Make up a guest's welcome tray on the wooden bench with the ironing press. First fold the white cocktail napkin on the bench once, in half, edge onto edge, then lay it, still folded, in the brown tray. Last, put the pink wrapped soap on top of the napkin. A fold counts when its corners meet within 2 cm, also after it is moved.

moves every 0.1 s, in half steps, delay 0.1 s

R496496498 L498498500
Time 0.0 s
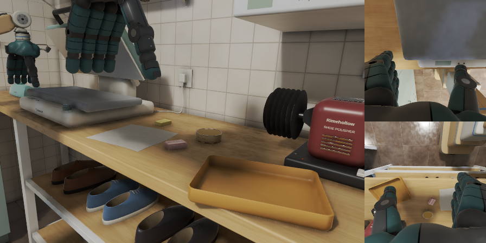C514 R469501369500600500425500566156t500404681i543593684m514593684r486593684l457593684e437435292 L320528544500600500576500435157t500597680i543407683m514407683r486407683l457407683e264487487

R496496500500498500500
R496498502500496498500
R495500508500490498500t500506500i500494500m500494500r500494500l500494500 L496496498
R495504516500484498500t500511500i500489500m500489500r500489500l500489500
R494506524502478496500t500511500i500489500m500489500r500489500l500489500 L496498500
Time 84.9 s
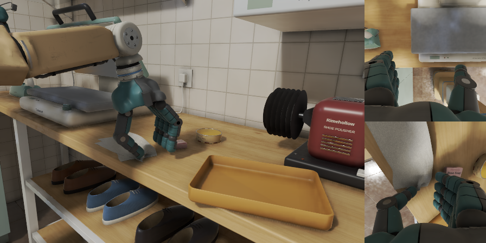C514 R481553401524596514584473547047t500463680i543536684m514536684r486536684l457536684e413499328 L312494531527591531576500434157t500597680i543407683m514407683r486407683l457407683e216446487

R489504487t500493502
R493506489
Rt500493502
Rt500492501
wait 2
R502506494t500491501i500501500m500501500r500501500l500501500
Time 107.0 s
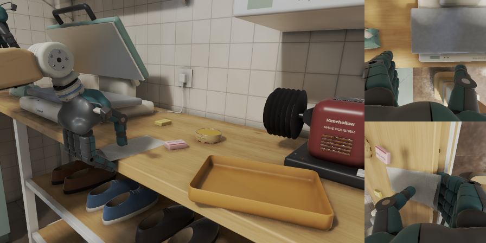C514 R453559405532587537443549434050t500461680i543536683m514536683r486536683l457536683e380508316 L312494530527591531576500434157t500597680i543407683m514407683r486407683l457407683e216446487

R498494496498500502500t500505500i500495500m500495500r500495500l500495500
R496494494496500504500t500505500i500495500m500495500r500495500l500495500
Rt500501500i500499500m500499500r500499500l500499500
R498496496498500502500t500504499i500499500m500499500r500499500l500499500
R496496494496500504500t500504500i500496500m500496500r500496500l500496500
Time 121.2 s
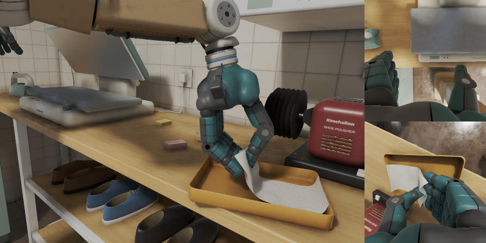C514 R531544364525596491409527531000t500484679i543506683m514506683r486506683l457506683e440474332 L312494530527591531576500434157t500597680i543407683m514407683r486407683l457407683e215445487

R475518506503500508500
R473520506503500508500
R475518506503500508500
R479514506504500506500
R484512505504500506500
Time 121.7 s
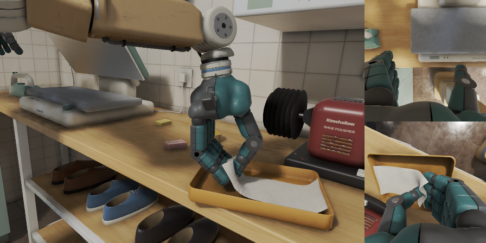C514 R525550366518598494407519532000t500484679i543506683m514506683r486506683l457506683e439476333 L312494530527591531576500434157t500597680i543407683m514407683r486407683l457407683e215445487

R484510503502500506500
R488506503502500506500
R490504501
hold
hold
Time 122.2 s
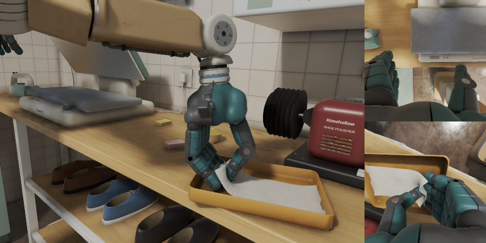C514 R522553367514599495406514532000t500484679i543506683m514506683r486506683l457506683e439476334 L312494530527591531576500434157t500597680i543407683m514407683r486407683l457407683e215445487

hold
R496496500500500502500t500506498i500498499m500498499r500498499l500498499
R496496500502500504500t500501500i500504500m500504500r500504500l500504500
R496494502502500504500t500495500i500511500m500511500r500511500l500511500
R494492500502500504500t500493501i500512500m500512500r500512500l500512500
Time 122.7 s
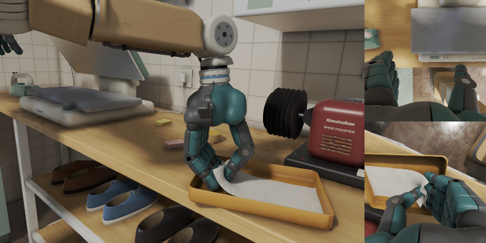C514 R522553367511599496406512532001t500484679i543510683m514510683r486510683l457510683e439476335 L312494530527591531576500434157t500597680i543407683m514407683r486407683l457407683e215445487

R494490500502500506500
R494490498502500506500t500497501i500503500m500503500r500503500l500503500
R490486501504500506500t500494500i500506500m500506500r500506500l500506500
R486480503503500508500t500493500i500506500m500506500r500506500l500506500
R482472505503500508500t500494500l500506500
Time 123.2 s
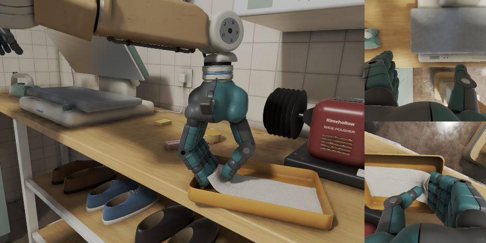C514 R520551367505600498406505533020t500476680i543522683m514522683r486522683l457522683e441474335 L313494530527591531576500434157t500597680i543407683m514407683r486407683l457407683e215445487

R479466506501500508500t500497500i500502500m500502500r500502500l500503500
R480462502500500502500t500494500i500506500m500506500r500506500l500508500
R488454501498500496500t500497500i500502500m500502500r500502500l500503500
R506450494497500490500t500492500i500507500m500507500r500507500l500507500
R525446492497500486500t500488500i500510500m500510500r500510500l500511500
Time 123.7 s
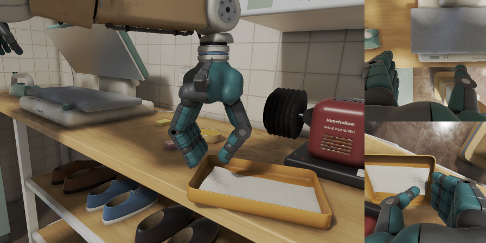C514 R517540368506600498406507532032t500470680i543528684m514528684r486528684l457528684e440472329 L312494530527591531576500434157t500597680i543407683m514407683r486407683l457407683e215445487

R533446487495500484500t500486500i500513500m500513500r500513500l500513500
R537446485493500483500t500489500i500510500m500510500r500510500l500510500
R529458488495500488500
R521468492497500490500
R508484495
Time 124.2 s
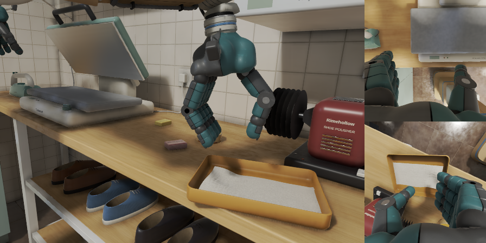C514 R526530365518598493407519532058t500457680i543541684m514541684r486541684l457541684e442468327 L313494530527591531576500434157t500597680i543407683m514407683r486407683l457407683e216445487

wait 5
R496496500
hold
hold
hold
R488498505500504498500t500501500i500499500m500499500r500499500l500499500
R477500512500508498500t500504500i500498500m500498500r500498500l500498500
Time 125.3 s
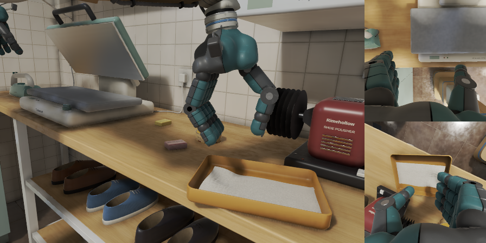C514 R527529365519598493407521532059t500456680i543541684m514541684r486541684l457541684e442468326 L312494530527591531576500434157t500597680i543407683m514407683r486407683l457407683e215445487

R462504523498512498500t500501500i500499500m500499500r500499500l500499500
R449508532498518496500t500505500i500498500m500498500r500498500l500498500
R443508538498520496500t500501500i500498500m500498500r500498500l500498500
R445508534498520496500t500503500
R458504525498514496500t500499500
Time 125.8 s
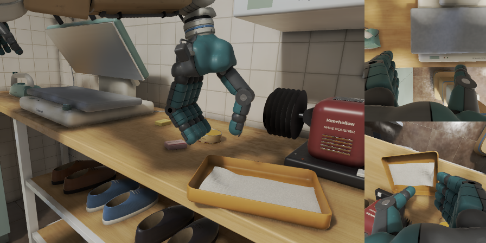C514 R515531373522597489414525545054t500459681i543539684m514539684r486539684l457539684e437476327 L312494530527591531576500434157t500597680i543407683m514407683r486407683l457407683e216445487

R471504516500510498500
R487500507t500499500
R496498500
hold
hold
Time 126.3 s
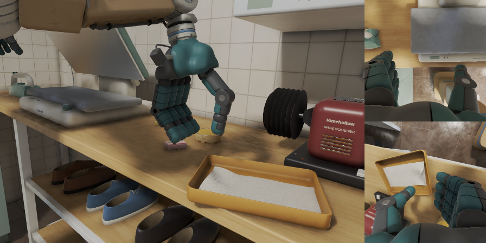C514 R510532376523597487417526550054t500459680i543538684m514538684r486538684l457538684e435479328 L312494530527591531576500434157t500597680i543407683m514407683r486407683l457407683e215445487

hold
hold
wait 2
R497508486502494506500
R494522471505488512500
R491536457509484519500
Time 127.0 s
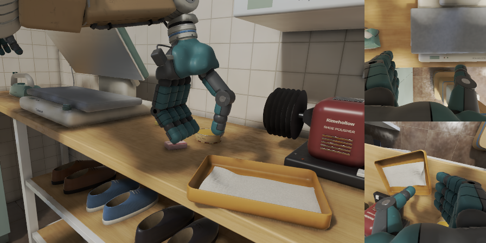C514 R510533375521597488416524548054t500459680i543538684m514538684r486538684l457538684e436478327 L312494530527591531576500434157t500597680i543407683m514407683r486407683l457407683e215445487

R490542451510480521500
R490544453510480521500
R491542461511482519500
R494540477507488517500
R496536494503496512500
